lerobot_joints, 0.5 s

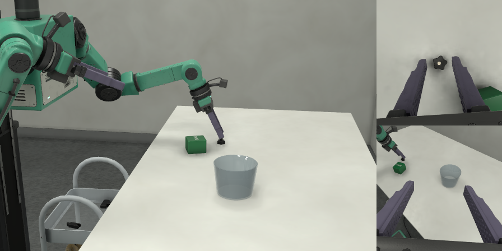R joints -12 34 56 143 -79 90 -15, 325 -186 339, 65 62 -45, 66 -74 -7, 80. L joints 12 37 8 88 -145 80 0, 520 364 40, 42 6 -91, 14 -99 0, 40. Torso joints 699. Camera 678 -1248 591, -16 94 -31, 99 16 0
{"right_j1.pos": -12.4, "right_j2.pos": 34.4, "right_j3.pos": 55.8, "right_j4.pos": 142.8, "right_j5.pos": -79.3, "right_j6.pos": 90.5, "right_j7.pos": -15.3, "right_grip.pos": 100, "left_j1.pos": 12.3, "left_j2.pos": 37.2, "left_j3.pos": 7.9, "left_j4.pos": 87.9, "left_j5.pos": -144.9, "left_j6.pos": 80.2, "left_j7.pos": -0.1, "left_grip.pos": 50, "t1.pos": 699.4}

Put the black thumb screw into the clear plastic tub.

{"right_j1.pos": -12.4, "right_j2.pos": 34.4, "right_j3.pos": 55.8, "right_j4.pos": 142.8, "right_j5.pos": -79.3, "right_j6.pos": 90.5, "right_j7.pos": -15.4, "right_grip.pos": 100, "left_j1.pos": 12.8, "left_j2.pos": 37.5, "left_j3.pos": 7.9, "left_j4.pos": 88.1, "left_j5.pos": -144.7, "left_j6.pos": 80.9, "left_j7.pos": 0.1, "left_grip.pos": 0, "t1.pos": 699.4}
